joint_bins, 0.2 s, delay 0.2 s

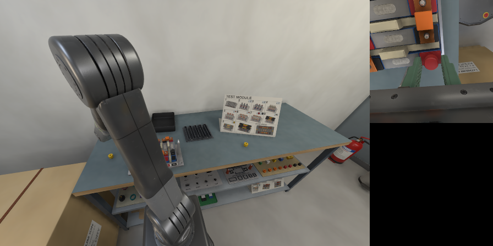R joints -39 23 109 0 48 131, 379 176 125, 0 0 -100, -100 4 0, 32. Torso joints 530. Base. Head -11 38. Camera -85 -15 684, 77 -15 -62, -19 -98 0

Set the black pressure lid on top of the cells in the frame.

128 122 125 128 137 128 86 128 128 128 128 128 128
